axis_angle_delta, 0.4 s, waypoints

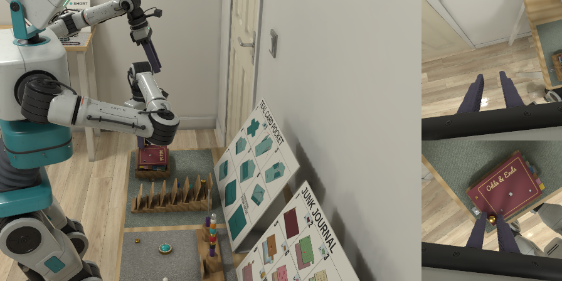R 382 -19 63, 0 0 -100, -90 -44 0, 23. L 527 238 229, 31 -14 -94, -42 -91 0, 36. Base. Camera -60 -1413 865, 39 79 -48, 90 -43 2

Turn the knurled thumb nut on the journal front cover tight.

right position: 0.0 0.0 0.0; rotation: 0.00 0.00 1.00 50.7
left position: 0.0 0.0 0.0
base: 0.0 0.0 0.0
